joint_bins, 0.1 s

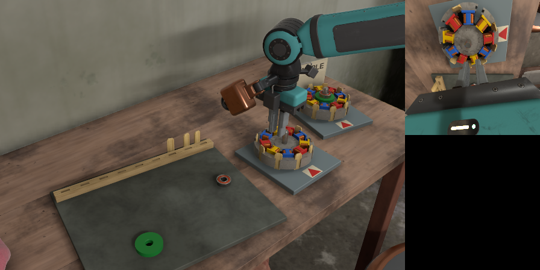R joints 44 -4 114 0 70 -73, 445 -369 109, -1 0 -100, -48 88 0, 15. Camera 855 439 710, -22 -79 -57, -96 26 0

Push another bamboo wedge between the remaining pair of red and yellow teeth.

126 135 121 128 128 139 34
